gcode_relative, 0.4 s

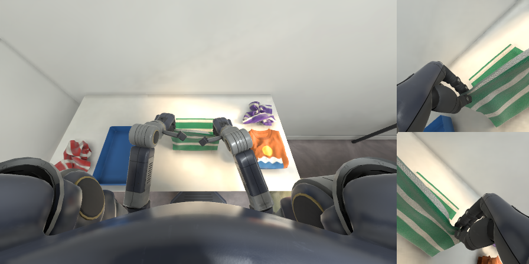R 394 -86 178, 11 2 -99, 98 15 11, 0, tips 15 35 124, 21 49 125, 4 49 126, -13 47 121, -28 49 109. L 402 122 201, 10 -2 -99, -98 15 -10, 0, tips 18 -39 125, 21 -51 126, 9 -54 127, -13 -47 122, -27 -49 110. Base. Head 0 62. Camera 97 0 746, 47 0 -88, 0 -100 0

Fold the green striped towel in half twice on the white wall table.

T1 G91 G1 X30.2 Y1.3 Z-23.2 A0.0 B2.1 C-1.2 S0.0
T2 G91 G1 X35.2 Y1.4 Z-24.3 A0.3 B4.1 C0.9 S0.6
